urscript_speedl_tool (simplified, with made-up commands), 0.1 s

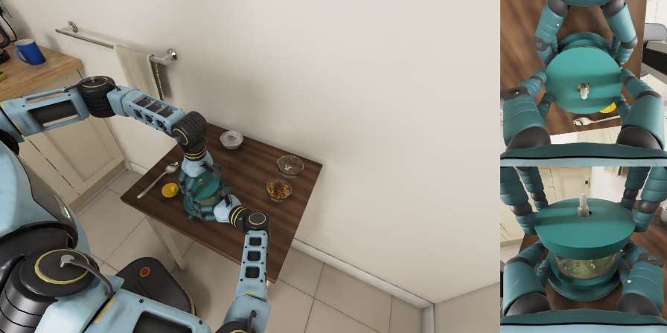R -117 638 425, -71 30 64, 67 0 75, 89, tips 18 -51 131, 19 54 132, -19 58 131, -19 -57 132. L -133 586 441, 0 100 2, -67 1 -74, 94, tips 21 53 131, 19 -56 131, -19 -54 132, -19 54 132. Base. Camera 679, 3 75 66, 100 -3 0

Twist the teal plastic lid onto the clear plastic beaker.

right: speedl(in_tool([0.000, 0.000, 0.000, 0.00, 0.00, 0.00]), a=5)
right: rq_move(86)
right: set_thumb([0.000, 0.000, 0.000])
right: set_index([0.000, 0.000, 0.000])
right: set_middle([0.000, 0.000, 0.000])
right: set_ring([0.000, 0.000, 0.000])
left: speedl(in_tool([0.000, 0.003, -0.006, -0.02, 0.00, 0.05]), a=5)
left: rq_move(72)
left: set_thumb([0.010, 0.170, 0.005])
left: set_index([0.000, -0.270, 0.030])
left: set_middle([0.000, -0.260, 0.035])
left: set_ring([0.000, 0.260, 0.035])
set_base([0.000, 0.000, 0.00])
